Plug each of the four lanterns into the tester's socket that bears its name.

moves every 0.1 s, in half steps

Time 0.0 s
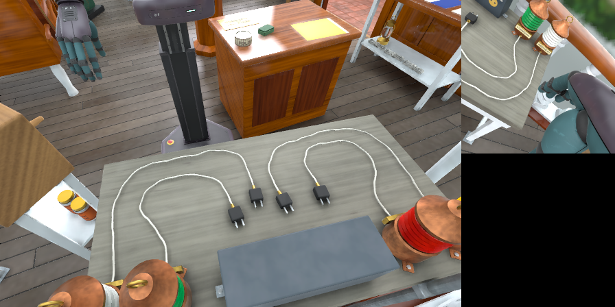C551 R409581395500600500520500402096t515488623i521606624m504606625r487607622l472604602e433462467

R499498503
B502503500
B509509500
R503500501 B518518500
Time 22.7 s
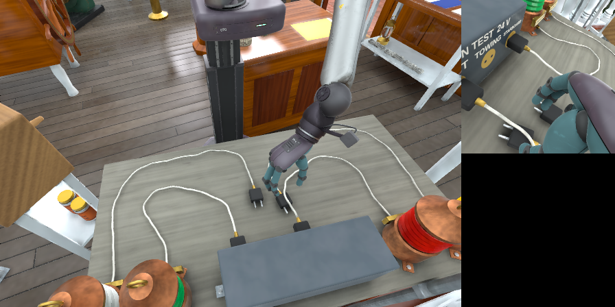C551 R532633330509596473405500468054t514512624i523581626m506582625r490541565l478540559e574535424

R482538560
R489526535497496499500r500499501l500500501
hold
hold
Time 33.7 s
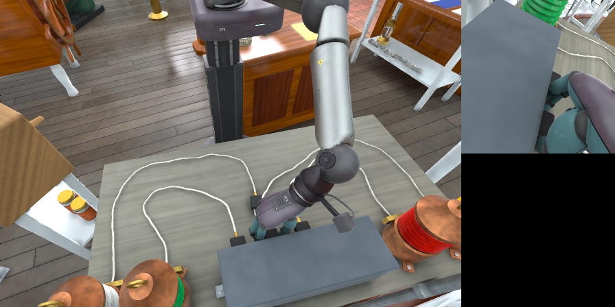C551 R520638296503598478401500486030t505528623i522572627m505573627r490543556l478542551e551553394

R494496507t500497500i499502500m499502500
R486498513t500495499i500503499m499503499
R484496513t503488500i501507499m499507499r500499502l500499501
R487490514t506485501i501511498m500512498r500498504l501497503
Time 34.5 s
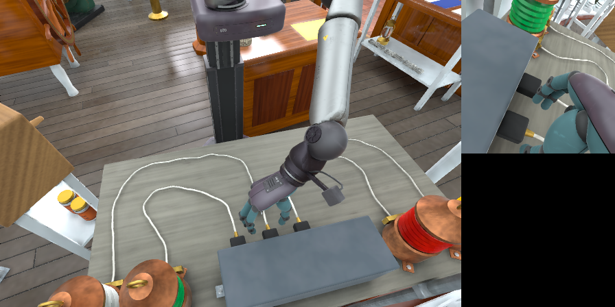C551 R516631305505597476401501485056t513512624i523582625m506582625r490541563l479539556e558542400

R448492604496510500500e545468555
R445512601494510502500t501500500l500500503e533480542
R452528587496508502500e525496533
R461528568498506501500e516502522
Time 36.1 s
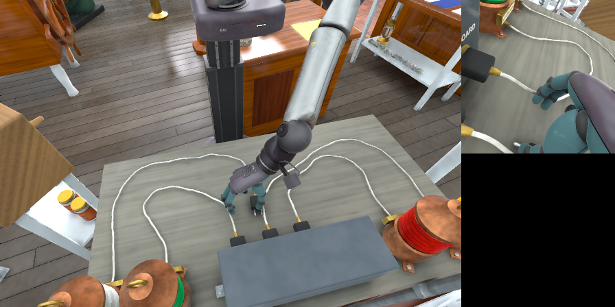C551 R505645319502597476400500492055t514512624i524582625m506582625r490540566l478539559e562547404

R518518497
R529508503
R542502508
R546502516
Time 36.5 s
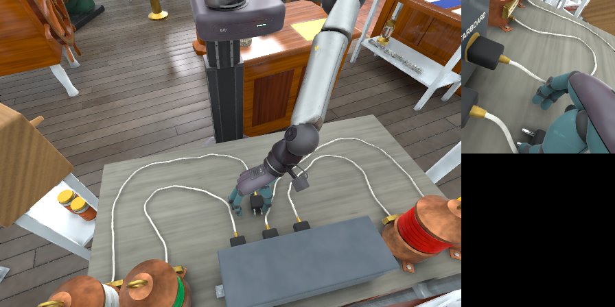C551 R511647319502597476400501492054t515512624i524582625m506582625r490540566l478539559e563549406

R536512528
R519520540
R504522542
R497516534
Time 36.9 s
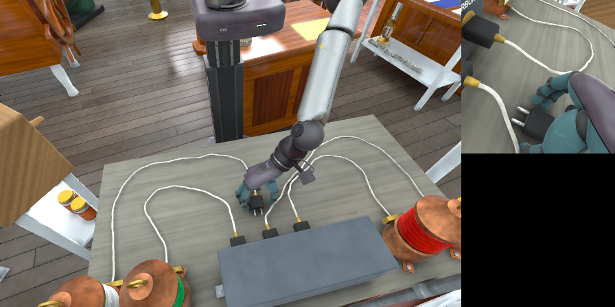C551 R514650325502597475400500492054t515513624i524582625m506582625r490540566l478539559e567550411

R496508521
Rt500499500
R497500503
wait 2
Rt500512500i500488500m500488500
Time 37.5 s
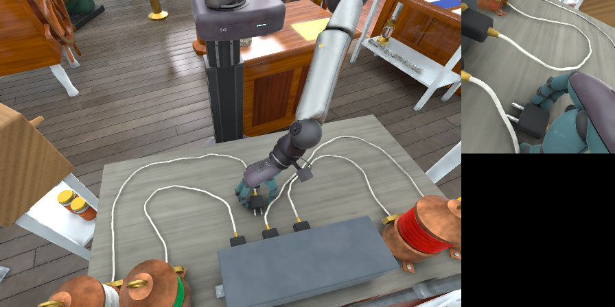C551 R514651327502597476400500492055t515512624i524582625m506582625r490540566l478539559e567550412

hold
Rt500511500i500488500m500488500
Rt500510500i500489500m500489500
Rt501500500i500499500m500499500
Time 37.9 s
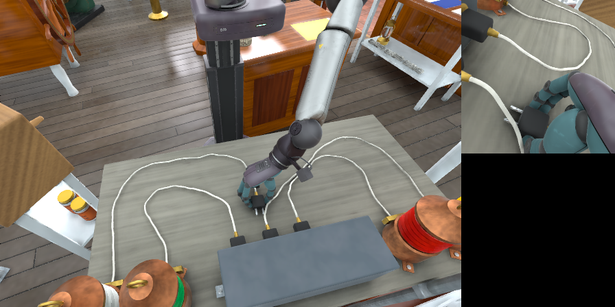C551 R514651327502597476400500492032t514522625i524569626m506570626r490540566l478539559e567550412

Rt502518495i499490497m500490496r500500499l501500499
Rt504536487i498481494m499482492r500500497l501500497
Rt506545480i497475492m499476490
R488496498r500500497
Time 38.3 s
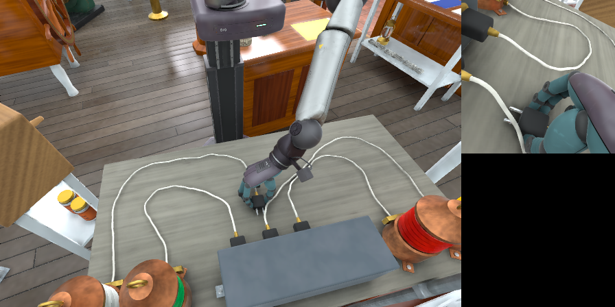C551 R514651327502597476400500492027t514524624i525566625m507567625r491540563l479539557e567550412

R474492494t506543481i496478492r500500497l500500498
R464476491t506543480i496478491m498478490l500500498
R464450491t506544480i496477491m498477490r499500497l500501498
R479424496t505542482i497477492r499500497l500501498
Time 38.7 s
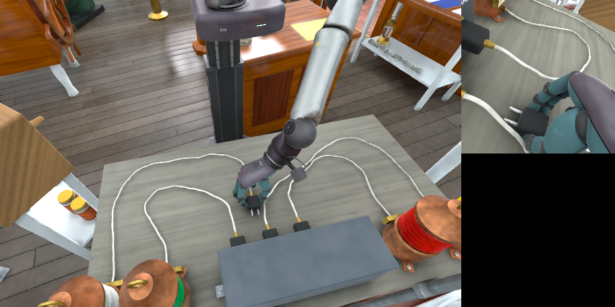C551 R509648326503597476400501492026t514525624i524566626m507567625r490540560l479540554e566547409

R497402497t505541483i497478492m498479491l500501498
R532406498498498501500t505539485i497479493m497480492r500501498l500501498
R569428493499494503500t505537486i497481493m498481492l500501498
R601458488501492502500t504535487i498482494m499482493r500501499
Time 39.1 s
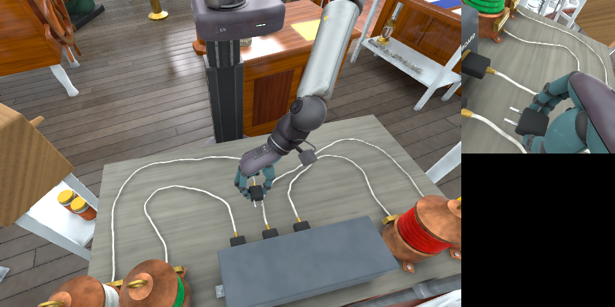C551 R513632325503597475400500491027t514524625i523566626m506566626r490541557l478541552e568537413

R617482485501490502500t504534488m500483493r500501499
R621494484500490500500t504533489i498483495
R624500485500490500500t504532490i497484495m499484494r500501499
R619502484500490500500t504531490i497485495r500502499
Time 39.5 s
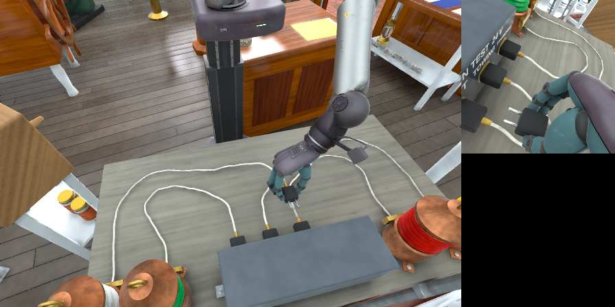C551 R535630322503597476401499485027t514523625i524565626m507566626r490542556l478542551e572539419

R612508483500492500500t504530490m498485494e506536508
R593516478499492498500t504529491i498486496
R571530472
R544536471t504531490i498484495m499484494
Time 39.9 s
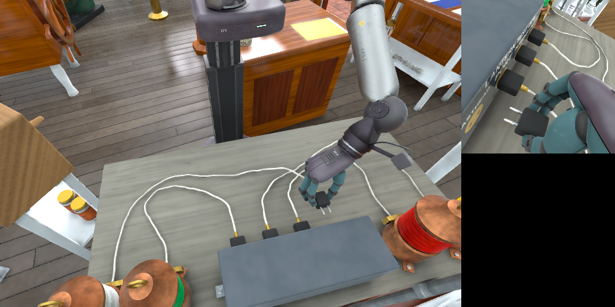C551 R553633318504597476402499480028t515523625i524566626m506566626r490543556l478542551e572545419

R523538473t503532490
R509528481
Rt503532490
R499504498
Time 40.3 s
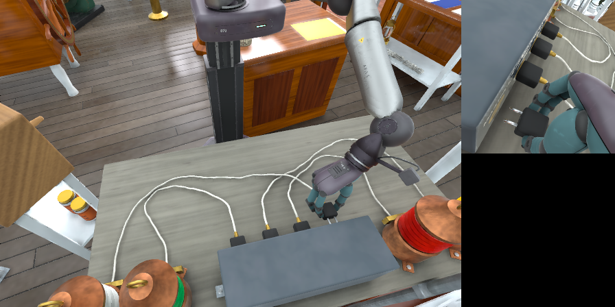C551 R556639314505597476402500480029t514522625i524566626m505566626r490543556l478542551e569551414

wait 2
Rt503532490i498485495m500485494
R497498497
R496496491
R497496484
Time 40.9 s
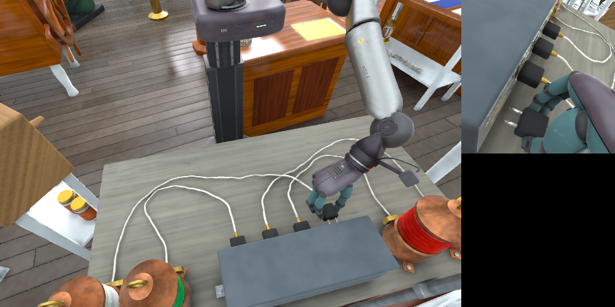C551 R556639313505597476402500480030t514522625i523566626m506567626r490543556l478542551e568551414

R499496483t503534489i498484495m500484493
R501498482
R502498484
R502498484
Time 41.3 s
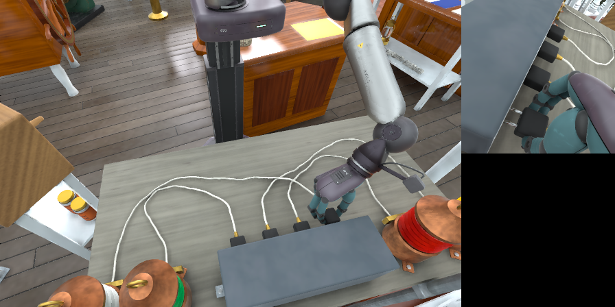C551 R556639310505597476402500480030t514522625i524566626m507567626r490543556l478542551e566553410

R505498485501500502500
R509496481
R517496478
R523496473t508534488m499482492
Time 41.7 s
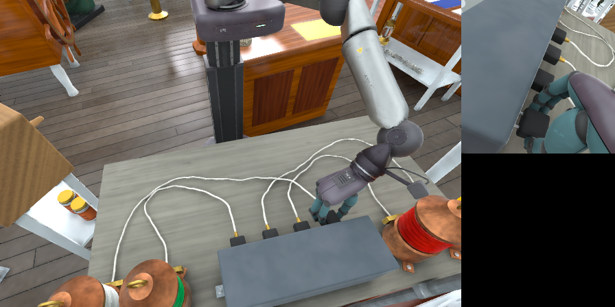C551 R557639307503597476402499481030t511523625i523567626m507568627r490543556l478542551e563555407

R530496472t508536488i498482494m499480492
R533496471t506537486i498480493
R536496467t508539484i498477492m499477490
R536496467t509539484i498475492
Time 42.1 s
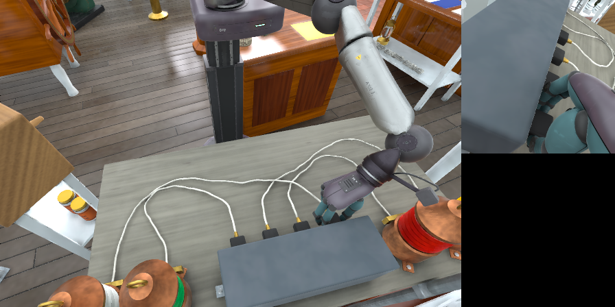C551 R559638306502597477402498482029t509526624i522570626m506570627r490543556l478542551e559558402

R536496467t511539483i499474491m499474489
R535496470t513541482i499472490m500472488
hold
Ri499470490
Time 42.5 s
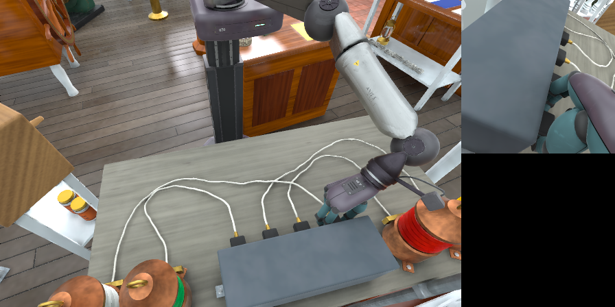C551 R560638304501598478401497484029t506529623i522572627m507573627r490543556l478542551e555560399

hold
hold
R516498487t506521494i500484497m498484496
R501498497t500499500i499500500m500499500
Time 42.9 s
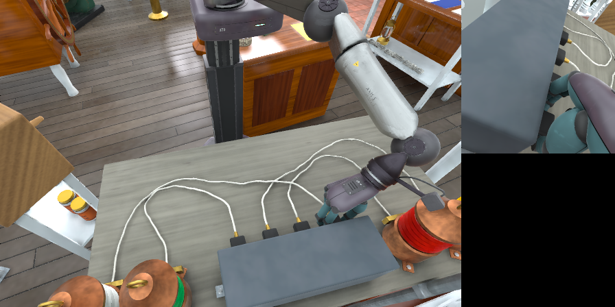C551 R560638304501597478401497484029t506528623i522572627m508573627r490543556l478542551e555560399

R490498507t500498500i500502500m500502500
R481500512t500496500i500504500m501503500
R481498512t503489500i501508499m500508498r500499502l500499501
R484490513t506480500i501515498m499513498r500497503l501497503
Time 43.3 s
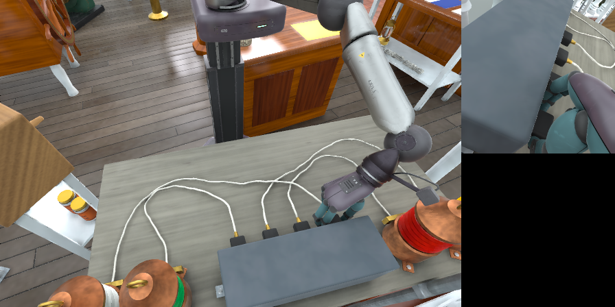C551 R559639305504597476402499480040t507522623i522577627m508577627r490543556l478541551e562555405

R490468517t508481500i502509499m499508498r500499505l501498505
R494444526t506491500i501503499m499503499r500499503l500499503e531458537
R490424543t503500501i501498500m500499500r499501505l500500502e542440554
R486414560i500498500m500499500r500499505l500500502e549430570
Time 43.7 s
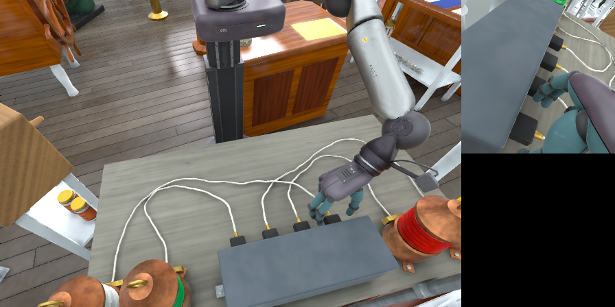C551 R557631309504597476402499480063t515507624i523585625m507585625r490541561l478539555e567548411

R481418578t500503501m500499500r500499505e547422580
R479426589i500499500l501500502e542422589
R479436594t500501500l501500502e535432587
R480442591
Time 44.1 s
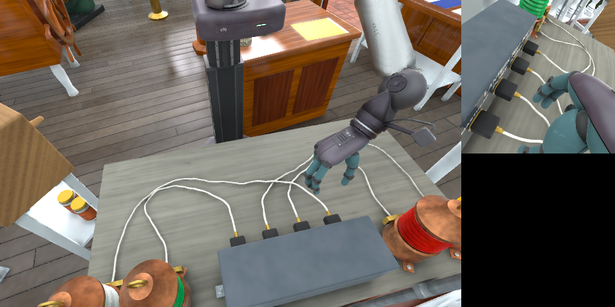C551 R554618323504597476402499480060t515510625i523584625m507584626r490540566l479539558e575534426

R481450578l500500502
R484462561l500500501
R488476538
hold
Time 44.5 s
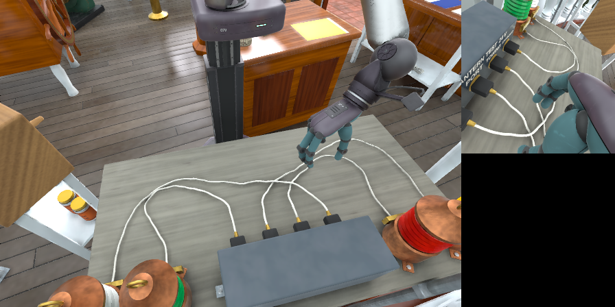C551 R551611335504597476402499480059t515510625i523584625m507584626r490540566l479539559e577527437

hold
hold
hold
hold
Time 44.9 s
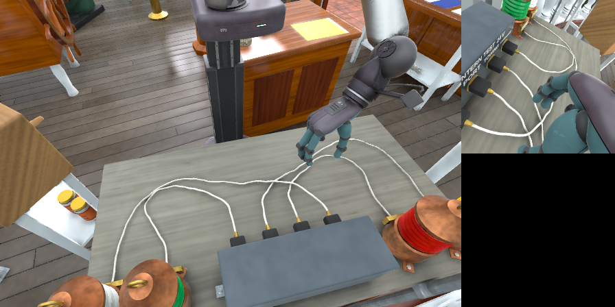C551 R551610335504597476402499480059t515510625i523584625m507584626r490540566l479539559e577526437

hold
hold
hold
hold
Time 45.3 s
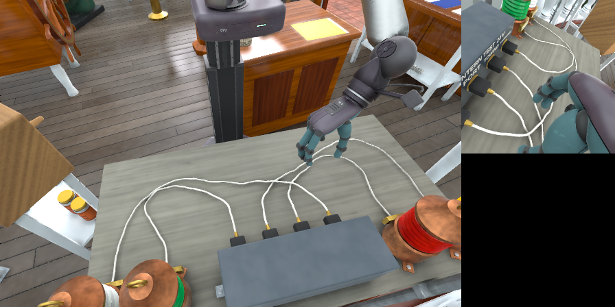C551 R551610335504597476402499480059t515510625i523584625m507584626r490540566l479539559e577526437

hold
hold
hold
hold
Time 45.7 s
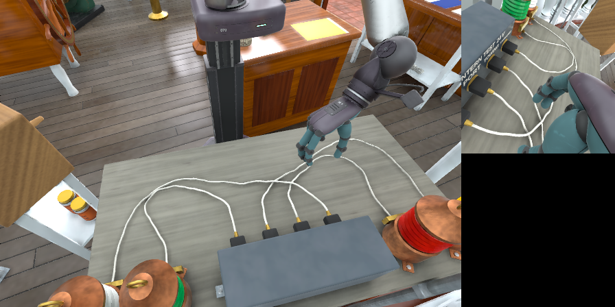C551 R551610335504597476402499480059t515510625i523584625m507584626r490540566l479539559e577526437

done
